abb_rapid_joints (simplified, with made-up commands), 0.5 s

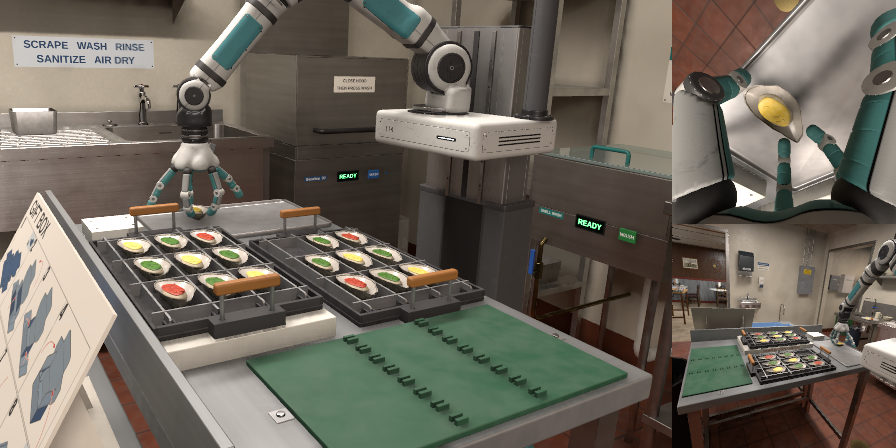R joints 23 46 94 0 40 -102, 584 -226 24, 0 0 -100, 19 98 0, 79, tips 0 -69 146, 111 -36 129, 23 31 147, -20 28 147, -96 -31 141. Torso joints 769. Base. Camera 1187 1079 377, -59 -77 -26, -80 60 3
MoveAbsJ [23.3,46.3,94.1,-0.2,39.6,-102.2], v10, fine, tool0;
g_MoveTo 78.9;
Set_thumb [0.0,-69.3,146.5];
Set_index [111.2,-36.4,129.5];
Set_middle [22.9,31.0,146.8];
Set_ring [-20.0,28.2,147.2];
Set_little [-96.3,-31.1,141.1];
Set_torso [768.8];
Set_base [0.0,0.0,0.0];

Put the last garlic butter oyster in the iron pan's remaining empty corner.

MoveAbsJ [23.4,46.9,94.1,-0.3,39.0,-102.2], v20, fine, tool0;
g_MoveTo 72.6;
Set_thumb [0.0,-59.3,146.5];
Set_index [111.5,-36.6,129.1];
Set_middle [19.9,28.0,147.8];
Set_ring [-18.0,25.2,148.1];
Set_little [-96.6,-31.1,140.9];
Set_base [0.0,0.1,0.0];
